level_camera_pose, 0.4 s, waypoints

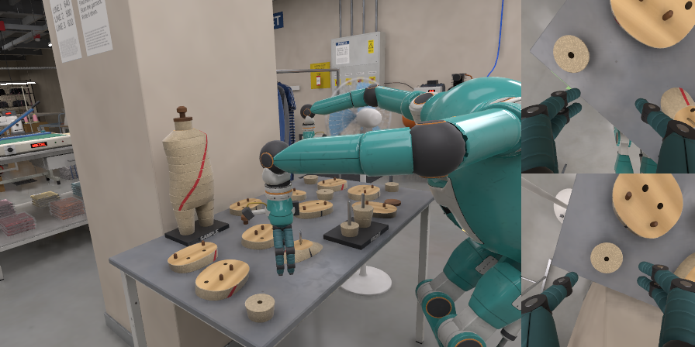R 211 366 1636, 0 100 0, -23 0 -97, 85, tips 0 -52 145, 12 51 146, -12 50 146. L 24 382 723, 0 100 0, -5 0 100, 77, tips 0 48 145, 12 -47 147, -12 -46 147. Base. Camera 1195, -2 24 97, 100 7 0
R553591659500600500477500403085t500500500i500500500m500500500 L506596431500600500495500600077t500500500i500500500m500500500 B500500500

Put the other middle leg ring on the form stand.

L492602414500600500497500600077
